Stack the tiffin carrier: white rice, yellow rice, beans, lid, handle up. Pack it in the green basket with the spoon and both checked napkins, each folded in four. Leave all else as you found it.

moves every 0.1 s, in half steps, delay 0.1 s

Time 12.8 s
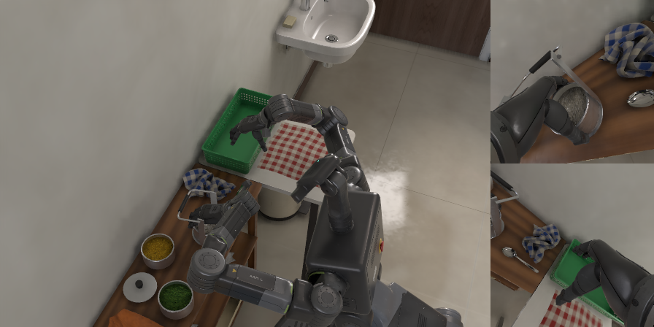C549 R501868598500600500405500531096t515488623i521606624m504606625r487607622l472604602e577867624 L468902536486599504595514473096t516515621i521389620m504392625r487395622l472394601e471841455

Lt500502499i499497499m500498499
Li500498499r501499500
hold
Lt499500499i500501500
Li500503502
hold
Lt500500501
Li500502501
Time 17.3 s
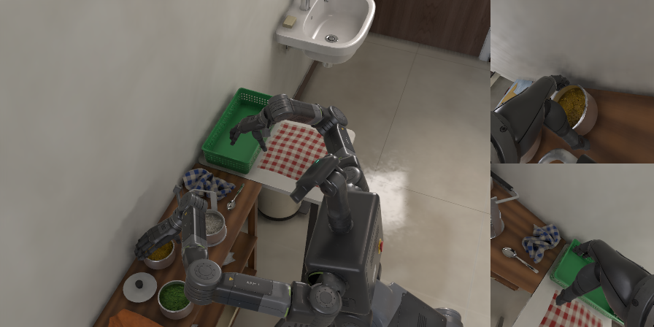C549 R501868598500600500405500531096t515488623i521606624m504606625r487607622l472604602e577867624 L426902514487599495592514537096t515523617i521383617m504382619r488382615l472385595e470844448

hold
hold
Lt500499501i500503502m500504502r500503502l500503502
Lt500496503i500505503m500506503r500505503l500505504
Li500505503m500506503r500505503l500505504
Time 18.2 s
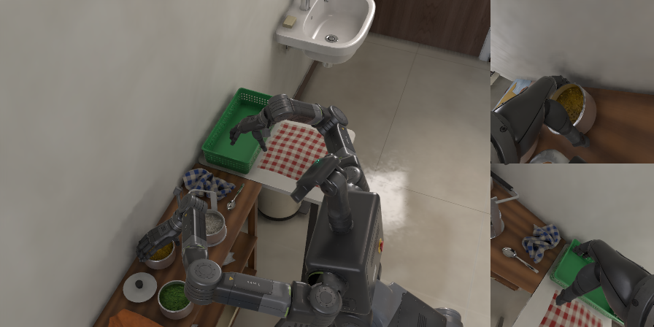C549 R501868598500600500405500531096t515488623i521606624m504606625r487607622l472604602e577867624 L426903514487599495592514537096t515519620i521385618m504390623r488389619l472393600e470845448

Lt500493503i499502501m500502500r500502501l500501500
Lt500482506i499507503m500504500r500503501l500498499
Lt500476506i499510503m500506500r500503501
Lt500483504m500507501r500506502
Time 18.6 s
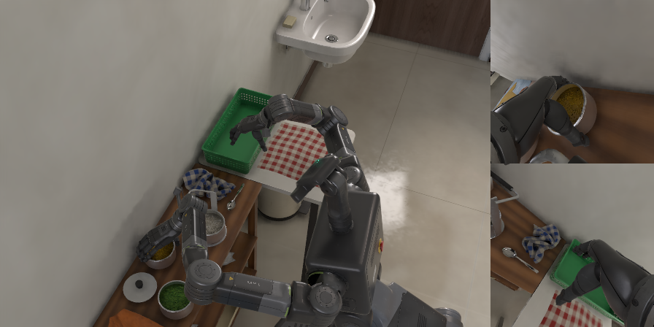C549 R501868598500600500405500531096t515488623i521606624m504606625r487607622l472604602e577867624 L426903514487599495592514537096t515515621i521387619m504391624r488391621l472396602e470845448

Lt500486503i500509503m500510502r500507502l500501501
hold
L501498497t499487503m501510502
Lr501507502
hold
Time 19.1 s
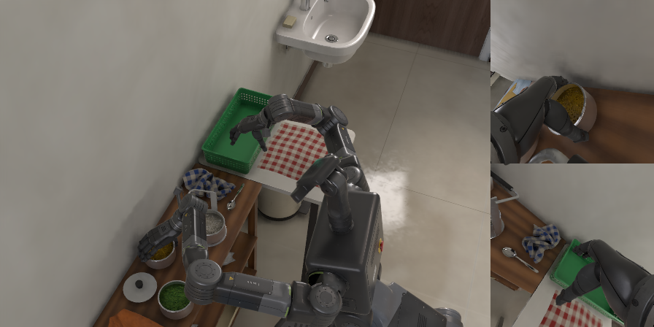C549 R501868598500600500405500531096t515488623i521606624m504606625r487607622l472604602e577867624 L426903514487599495592514537096t516511622i521390620m504393625r487393621l472396602e470844449

L501490497
L501476497
L501450497t497486503r501506502
L501420497
L503398497500504500500e511450494
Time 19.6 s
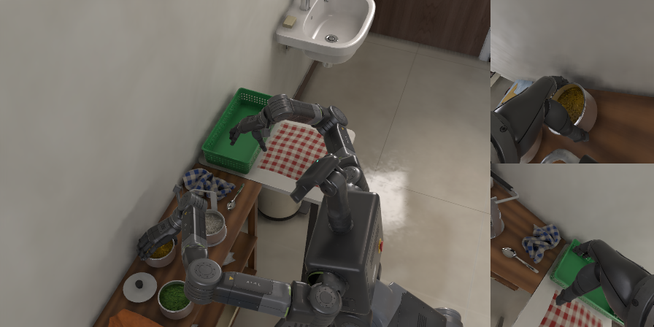C549 R501868598500600500405500531096t515488623i521606624m504606625r487607622l472604602e577867624 L426899514487599495592514537096t516512622i521390620m504393625r487394622l472396602e470843448

L501388497500510500500e514440493
L501388497500514500500
L501390497500514500500t497487502
L515398501500518500500
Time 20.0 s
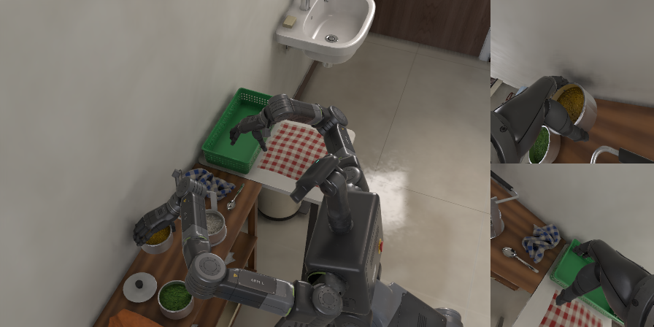C549 R501868598500600500405500531096t515488623i521606624m504606625r487607622l472604602e577867624 L426878514487599496594514532096t516511623i521390620m504392625r487393622l472396602e472832446

L538408512501524502500
L564434524501528502500e516464490
L586466533500530500500t495489501i500509503m501511501r501508502e512472493
L597492537499530498500e507486502
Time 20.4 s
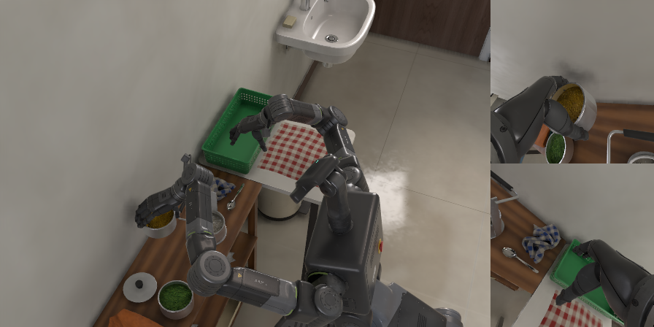C549 R501868598500600500405500531096t515488623i521606624m504606625r487607622l472604602e576867624 L433860517486599498598514517096t516510623i521389620m504391625r487392621l472396602e476823443

L599500539500530500500e505490509
L599506539500528500500e504496516
L599502539500528500500e508490521
L599504539499528498500e507492525
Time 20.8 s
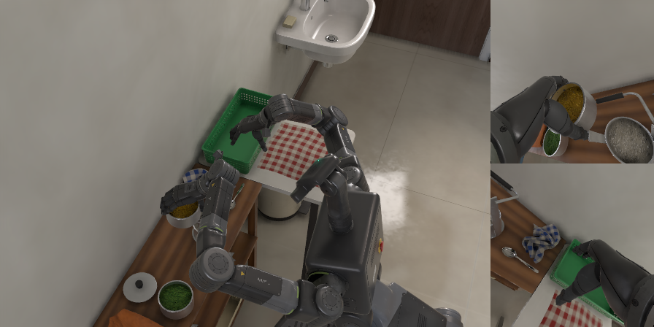C549 R501868598500600500405500531096t515488623i521606624m504606625r487607622l472604602e577867624 L452860525485599501599515496096t516509623i521388620m504391625r487392621l472396602e477821444

L594502536500528500500e508492529
L579500531502522499500e507494525
L558500519499516498500e506496521
L533498509499510498500e505496513
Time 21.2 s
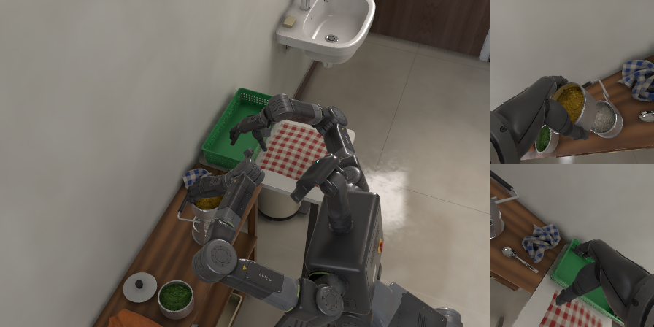C549 R501868598500600500405500531096t515488623i521606624m504606625r487607622l472604602e576867624 L471861533486599504596515477096t516509623i521388620m504391625r487392621l472396602e479819449

hold
L504498499t495490501m501513502r502509502
hold
hold
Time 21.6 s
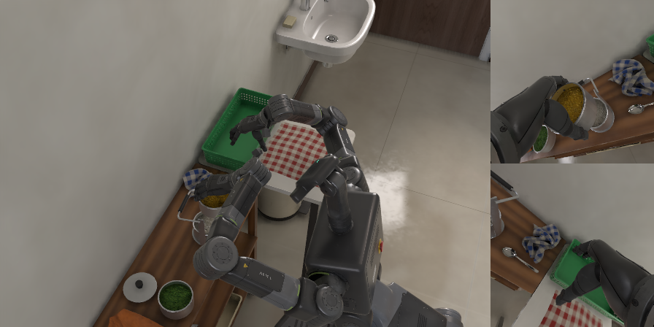C549 R501868598500600500405500531096t515488623i521606624m504606625r487607622l472604602e576867624 L476861534487599504595514473096t516509623i521388620m504391625r487392621l472396602e479819451

L502510499
L498524501
L492540503
L486548503
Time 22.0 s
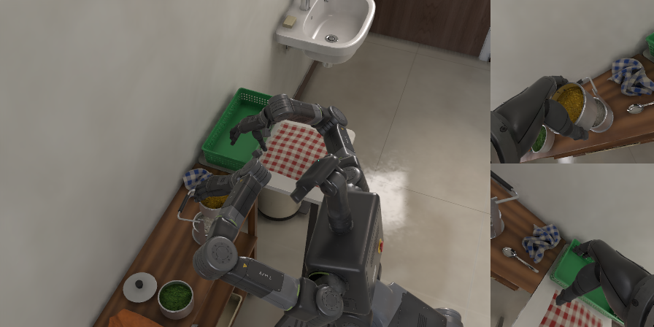C549 R501868598500600500405500531096t515488623i521606624m504606625r487607622l472604602e576867624 L475864535487599504595514473096t516509623i521389620m504391625r488392621l472396602e478820451

L482556502
L478556504
L476556504e489530506
L478554504e490530508
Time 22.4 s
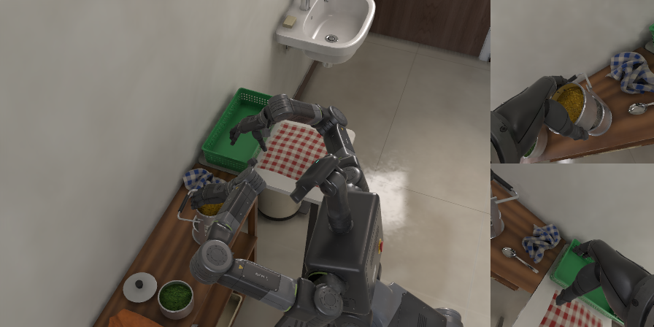C549 R501868598500600500405500531096t515488623i521606624m504606625r487607622l472604602e576867624 L472876536487599504595514473096t516509623i521389620m504391625r488392621l472396602e475827452

L486548503e492526507
L494540500e494520506
L499526498
L503516497
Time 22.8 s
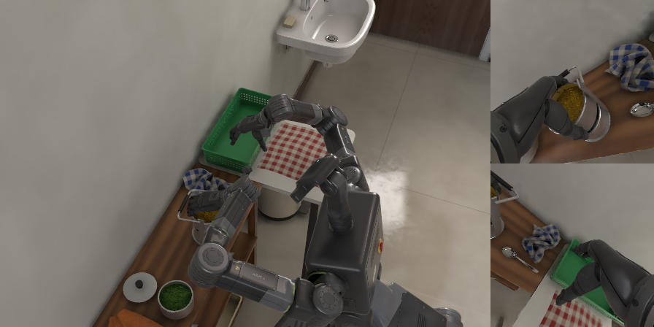C549 R501868598500600500405500531096t515488623i521606624m504606625r487607622l472604602e576867624 L468887537487599504595513473096t516509623i521389620m504391625r488392621l472396602e474832453

L503506497
hold
hold
L501498497t497492501i499507503m501509501r501506502
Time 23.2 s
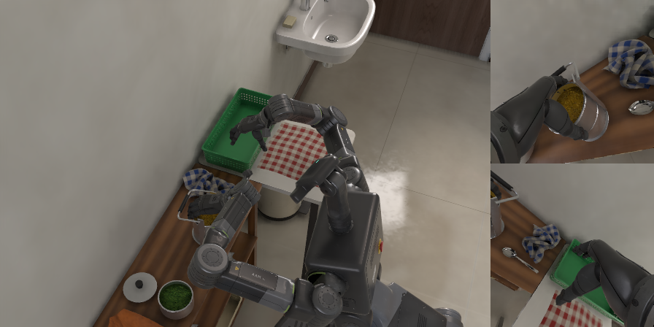C549 R501868598500600500405500531096t515488623i521606624m504606625r487607622l472604602e576867624 L468889537487599504595514473096t516510623i521388620m504391625r488392621l472396602e473833454

Lt499497501i500502501m500503501r500502501
Lt500501500i500500499m500499500r500499500
Lt500501500i500500499m500499499r500499499l500498499
Lt499500500i500499499m500499499r500499499l500497498
Lt499500500i500497498m500498498r500499499l500497498
Lt499503499i500493496m500495497r500495497l500496497
